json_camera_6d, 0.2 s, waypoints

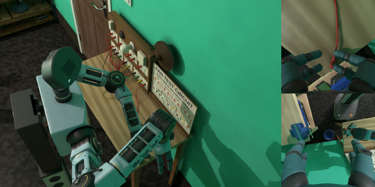R 65 232 1036, -2 63 77, -39 -72 58, 112, tips 19 -66 131, 19 66 131, -19 66 131, -19 -66 131. L -11 335 1490, 0 57 82, 98 16 -11, 24, tips 19 20 109, 19 -20 109, -19 -20 109, -19 20 109. Base. Camera 1382, 2 -63 -77
{"right": {"position": [0.065, 0.232, 1.036], "rotation": [-0.920, 0.291, -0.264, -0.392, -0.717, 0.577], "gripper": 0.112, "thumb": [0.019, -0.066, 0.131], "index": [0.019, 0.066, 0.131], "middle": [-0.019, 0.066, 0.131], "ring": [-0.019, -0.066, 0.131]}, "left": {"position": [-0.011, 0.335, 1.490], "rotation": [0.192, -0.807, 0.559, 0.981, 0.158, -0.109], "gripper": 0.024, "thumb": [0.019, 0.020, 0.109], "index": [0.019, -0.020, 0.109], "middle": [-0.019, -0.020, 0.109], "ring": [-0.019, 0.020, 0.109]}, "base": [0.000, 0.000, 0.000]}

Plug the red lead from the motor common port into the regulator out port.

{"right": {"position": [0.065, 0.232, 1.036], "rotation": [-0.920, 0.291, -0.264, -0.392, -0.716, 0.578], "gripper": 0.112, "thumb": [0.019, -0.066, 0.131], "index": [0.019, 0.066, 0.131], "middle": [-0.019, 0.066, 0.131], "ring": [-0.019, -0.066, 0.131]}, "left": {"position": [0.002, 0.338, 1.499], "rotation": [0.293, -0.786, 0.544, 0.956, 0.237, -0.173], "gripper": 0.018, "thumb": [0.019, 0.018, 0.108], "index": [0.019, -0.017, 0.107], "middle": [-0.019, -0.018, 0.108], "ring": [-0.019, 0.017, 0.108]}, "base": [0.000, 0.000, 0.000]}
